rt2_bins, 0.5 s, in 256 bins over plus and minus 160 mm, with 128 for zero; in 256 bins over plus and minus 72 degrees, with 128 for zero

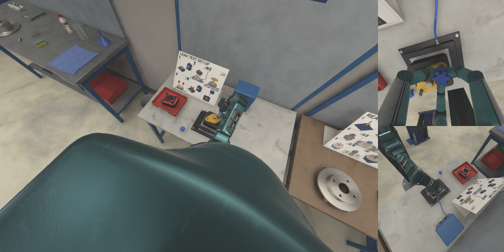R 567 74 168, 0 0 -100, -67 -75 0, 25, tips 0 -21 151, 18 10 151, -18 10 151. Base. Camera 84 34 903, 36 23 -90, 53 -85 0

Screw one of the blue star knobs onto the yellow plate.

0 129 128 128 128 128 117 239 128 124 131 132 130 133 123 130 133 128 128 128
